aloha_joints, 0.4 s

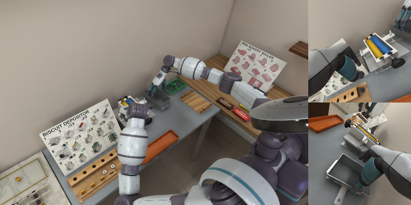R joints 80 32 -71 48 108 -74 -83, 846 -240 959, 7 -1 -100, 0 100 -1, 114, tips 21 -9 153, 34 125 155, 9 125 155. L joints 46 28 -31 114 23 -97 37, 686 142 1051, 1 1 -100, -100 0 -1, 11, tips 21 -36 153, 23 -80 155, 9 -54 93. Torso joints 554. Base. Camera 27 564 2052, 50 -47 -73, -66 -75 4
[0.809, 0.489, -0.539, 1.989, 0.403, -1.692, 0.647, 0.09, 0.021, -0.036, 0.153, 0.023, -0.080, 0.155, 0.009, -0.054, 0.093, 1.401, 0.552, -1.237, 0.845, 1.882, -1.294, -1.454, 0.95, 0.021, -0.009, 0.153, 0.034, 0.125, 0.155, 0.009, 0.125, 0.155, 0.554, 0.000, 0.000, 0.000]

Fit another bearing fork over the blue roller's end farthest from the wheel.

[0.648, 0.662, -0.424, 2.073, 0.500, -1.591, 0.612, 0.09, 0.022, -0.036, 0.153, 0.023, -0.081, 0.155, 0.009, -0.054, 0.092, 1.401, 0.551, -1.237, 0.844, 1.882, -1.294, -1.455, 0.95, 0.021, -0.009, 0.154, 0.034, 0.124, 0.155, 0.009, 0.125, 0.155, 0.554, 0.000, 0.000, 0.000]
